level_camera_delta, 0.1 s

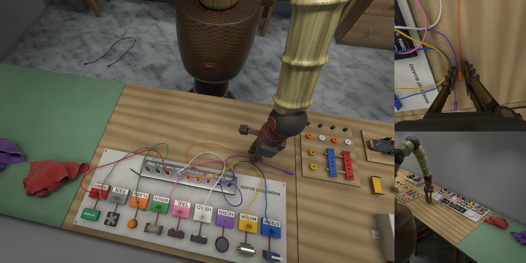R 206 660 207, 0 100 0, 31 0 95, 20. Base. Camera 680, -1 91 42, 100 1 0

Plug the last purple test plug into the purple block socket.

R501502500500500500490
